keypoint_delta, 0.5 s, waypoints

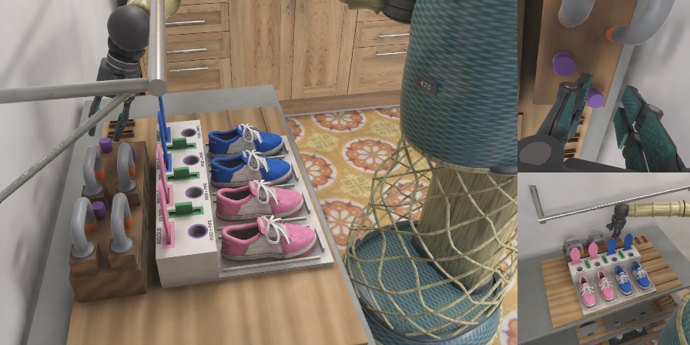R -338 563 864, -38 92 -9, -91 -39 -13, 39. Base. Camera 721, 0 63 78, 100 0 0

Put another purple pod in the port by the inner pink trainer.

R441503506585497520577539516 B500500500
